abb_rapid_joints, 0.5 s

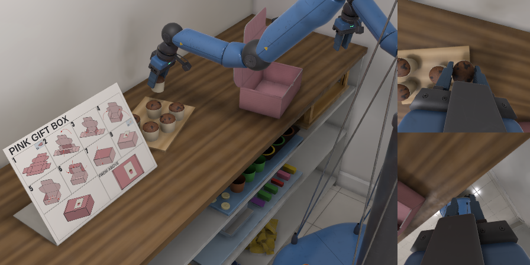R joints -1 6 108 0 -105 3, 496 -206 143, 16 0 -99, -4 -100 0, 30. L joints 31 32 62 1 -73 -3, 616 536 113, 32 17 -93, 48 -88 0, 49. Torso joints 798. Base. Camera -952 1143 1105, 72 -36 -59, -44 -90 0
T_ROB_R: MoveAbsJ [-1.4,6.3,108.3,-0.4,-105.4,3.4], vmax, fine, tool0;
T_ROB_R: g_MoveTo 29.9;
T_ROB_L: MoveAbsJ [31.2,32.0,62.3,0.8,-73.2,-2.5], vmax, fine, tool0;
T_ROB_L: g_MoveTo 48.6;
Set_torso [798.4];
Set_base [0.0,0.0,0.0];

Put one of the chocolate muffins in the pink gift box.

T_ROB_L: MoveAbsJ [30.3,11.5,98.9,0.8,-90.4,-1.9], vmax, fine, tool0;
T_ROB_L: g_MoveTo 47.9;
Set_base [0.0,0.2,0.0];
